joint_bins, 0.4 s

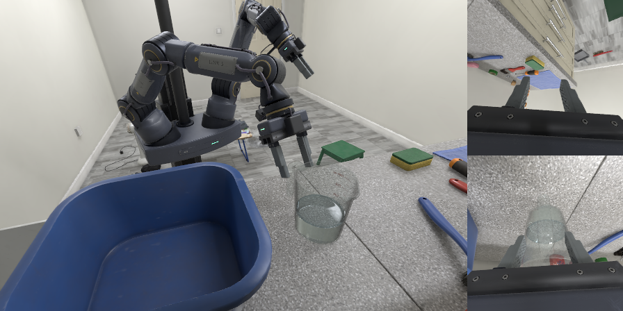R joints -28 63 -4 43 -30 58 34, 708 28 128, 48 0 -88, 0 100 0, 62. L joints -61 -13 -44 114 -66 60 71, 443 327 254, 59 32 -74, -55 83 -8, 48. Torso joints 490. Camera 1020 -298 423, -76 41 -51, 51 86 -7

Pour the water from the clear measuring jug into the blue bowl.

132 139 128 118 129 126 125 51 128 128 128 128 128 128 128 111 128
